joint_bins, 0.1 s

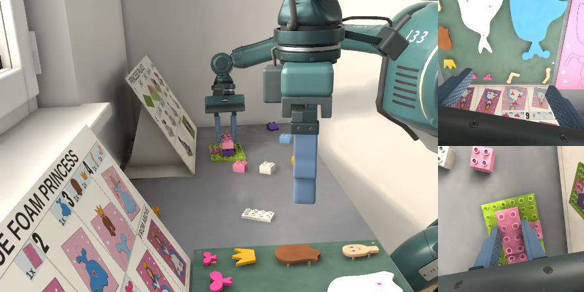R joints 91 54 -107 67 113 -77 82, 522 -372 54, -7 26 -96, 96 28 0, 31. L joints 24 115 -6 124 120 -93 28, 287 384 269, 0 0 -100, 0 100 0, 110. Torso joints 261. Base. Camera 281 865 461, 20 -93 -32, -98 -19 -4

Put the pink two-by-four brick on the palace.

127 128 128 127 128 129 127 0 128 128 128 128 128 128 128 255 128 128 128 128
